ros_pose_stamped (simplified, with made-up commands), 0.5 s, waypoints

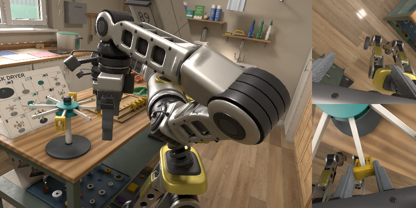R 315 -191 221, 0 0 -100, 14 -99 0, 35. L 199 276 388, 0 0 -100, 0 -100 0, 110. Base. Camera 141 748 631, -8 -93 -37, -99 4 11
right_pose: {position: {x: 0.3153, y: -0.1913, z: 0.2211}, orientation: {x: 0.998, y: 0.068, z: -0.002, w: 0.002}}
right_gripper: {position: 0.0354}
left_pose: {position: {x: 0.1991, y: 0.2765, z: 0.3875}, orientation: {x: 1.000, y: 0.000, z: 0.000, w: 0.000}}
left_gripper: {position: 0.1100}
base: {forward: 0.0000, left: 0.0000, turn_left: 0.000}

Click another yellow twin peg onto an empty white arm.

right_pose: {position: {x: 0.3153, y: -0.1913, z: 0.2171}, orientation: {x: 0.998, y: 0.064, z: -0.002, w: 0.002}}
right_gripper: {position: 0.0484}
left_pose: {position: {x: 0.1996, y: 0.2767, z: 0.3876}, orientation: {x: 1.000, y: 0.000, z: 0.000, w: 0.000}}
